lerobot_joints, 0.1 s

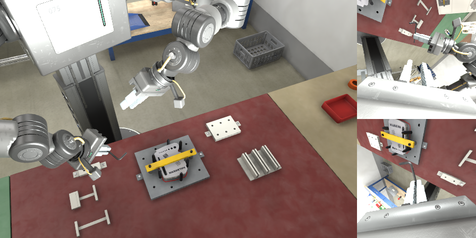R joints 99 41 -115 114 -41 19 -24, 441 -139 191, -19 54 -82, 12 -81 -57, 4. L joints 92 19 -77 98 -65 31 1, 450 -34 344, -35 -62 -70, 14 -78 61, 24. Torso joints 851. Camera 914 -244 911, -47 40 -79, 63 78 2
{"right_j1.pos": 98.7, "right_j2.pos": 40.6, "right_j3.pos": -114.5, "right_j4.pos": 113.9, "right_j5.pos": -41.5, "right_j6.pos": 19.4, "right_j7.pos": -24.2, "right_grip.pos": 4, "left_j1.pos": 91.8, "left_j2.pos": 19.3, "left_j3.pos": -76.8, "left_j4.pos": 98.1, "left_j5.pos": -64.9, "left_j6.pos": 30.6, "left_j7.pos": 1.2, "left_grip.pos": 22, "t1.pos": 851.1}

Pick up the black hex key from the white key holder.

{"right_j1.pos": 98.5, "right_j2.pos": 40.5, "right_j3.pos": -113.9, "right_j4.pos": 110.6, "right_j5.pos": -39.4, "right_j6.pos": 28.4, "right_j7.pos": -38.7, "right_grip.pos": 0, "left_j1.pos": 91.9, "left_j2.pos": 19.3, "left_j3.pos": -76.8, "left_j4.pos": 97.9, "left_j5.pos": -65.0, "left_j6.pos": 30.7, "left_j7.pos": 1.2, "left_grip.pos": 22, "t1.pos": 850.2}
